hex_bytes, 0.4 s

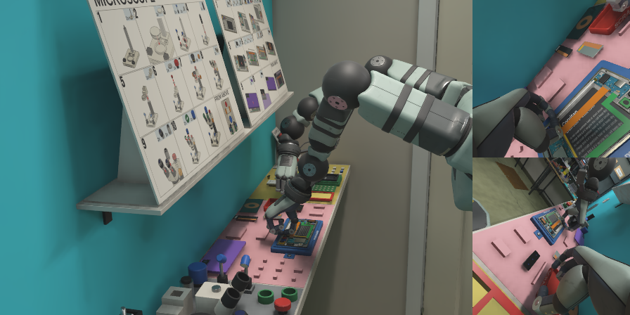R 121 560 1473, -3 100 0, -29 -1 -96, 22, tips 13 15 91, 14 63 92, 5 36 62, -8 34 55. L 86 575 1248, 11 99 -2, 96 -12 -25, 0, tips 15 -32 90, 17 -43 92, 5 -37 56, -9 -35 50. Base. Camera 591, -1 28 96, 100 5 0

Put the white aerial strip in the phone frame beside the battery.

8007FC801800800800BBA8008008008008008008008008008008008007FE8047F58177D17C0FFF800800800800800800800800800800800800800800800
